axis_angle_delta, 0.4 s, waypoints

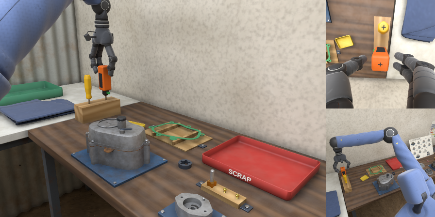R 816 168 1029, 0 2 -100, 16 99 2, 73, tips 0 -49 177, 15 47 178, -15 47 178. Camera 17 -756 1238, 76 57 -31, 60 -80 0

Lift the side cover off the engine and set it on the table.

position: -1.9 -2.2 6.9; rotation: -0.07 -0.06 1.00 5.9; gripper: 13.7; thumb: 0.0 -3.2 0.0; index: 0.0 3.4 -0.1; middle: 0.0 3.4 0.0
